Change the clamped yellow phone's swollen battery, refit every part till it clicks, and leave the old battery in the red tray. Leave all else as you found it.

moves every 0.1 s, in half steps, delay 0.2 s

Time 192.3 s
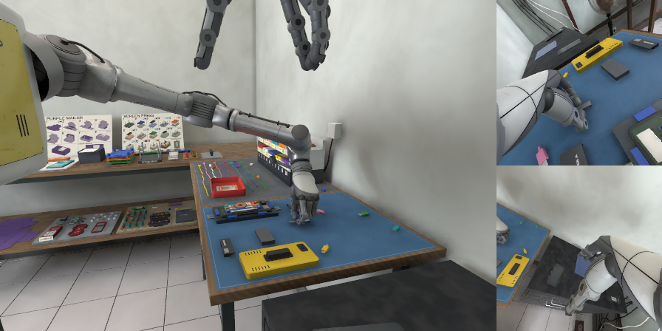C515 R503489327500600500600500505103t509490633i525612635m507613635r489613631e482453240 L534590422487599494480503598001t518462623i519436624m507453580r489456571e459509462

Lt500498499i500503498
L497498497500502500500t500496498i500504497m500500497r500500497
hold
Lt501495499i501504499m500500496r500500497
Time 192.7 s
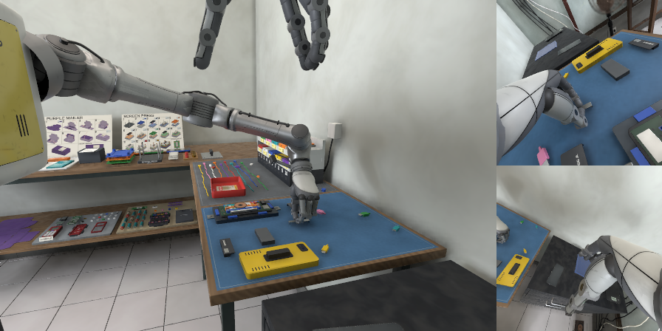C515 R503489327500600500600500505103t509490633i525612635m507613635r489613631e482453240 L534589422487599494480503598000t518459623i519440625m507453580r489456571e459509462

Lm500500497r500500497
Lm500500497r500500497
Lm500500497r500500497
hold
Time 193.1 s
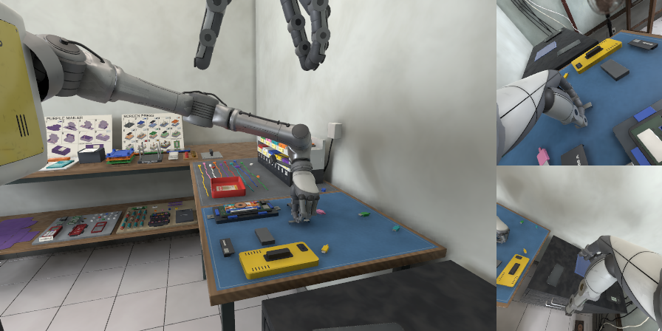C515 R503489327500600500600500505103t509490633i525612635m507613635r489613631e482453240 L534589422487599494481504598000t518458623i520441624m507453576r489456568e459509461

Li500504498m500499498r500499498
L498496499
L498492499
L498488499
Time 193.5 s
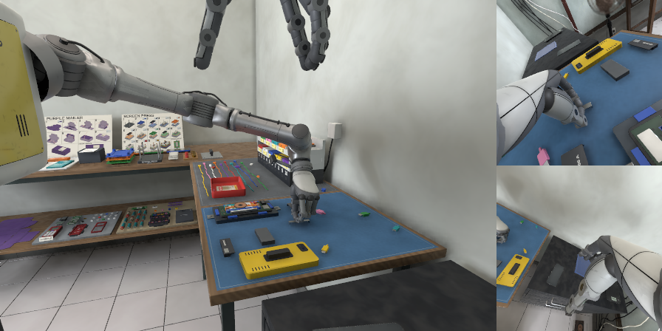C515 R503489327500600500600500505103t509490633i525612635m507613635r489613631e482453240 L534589422487599494480504598000t518458623i519441624m507453572r489456564e459509461

L497482497
L496480498
L498480499
L498482499
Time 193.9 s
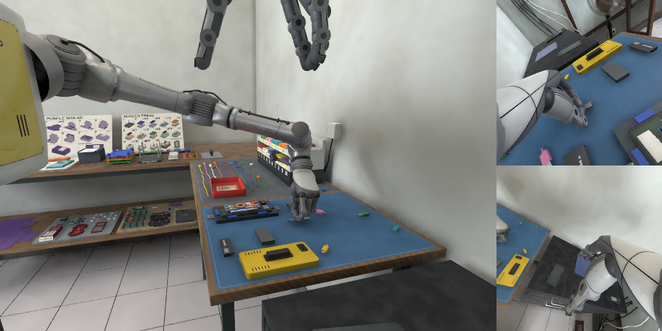C515 R503490327500600500600500505103t509490633i525612635m507613635r489613631e482453240 L534587422487599494481504598000t518458623i519441624m507452572r489455564e459508462

hold
L496494498
hold
hold
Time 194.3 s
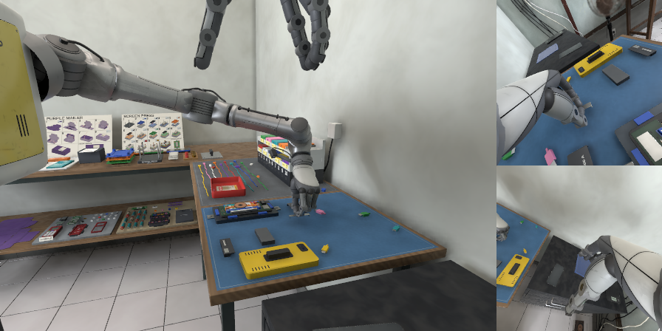C515 R503489327500600500600500505103t509490633i525612635m507613635r489613631e482453240 L535585422487599494481504598000t518458623i519441624m507452572r489455564e458507463

L496482500500494500500
L490468504500486500500
L483466510500476500500
L477476514500468500500
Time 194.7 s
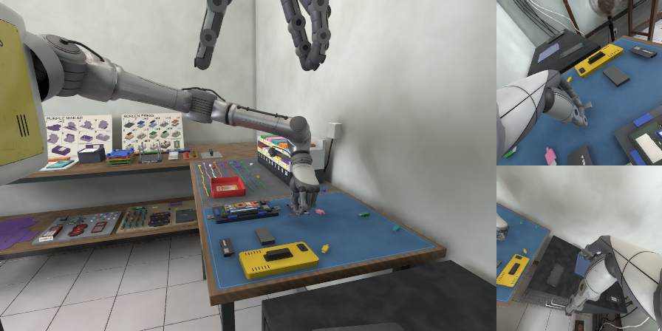C515 R503490327500600500600500505103t509490633i525612635m507613635r489613631e482453240 L534583423487599493478504597000t518458623i519441624m507452572r489455564e458506464

L474484515500464500500
L474490515498462499500e455474540
L474494515498462499500
L474496515498462499500
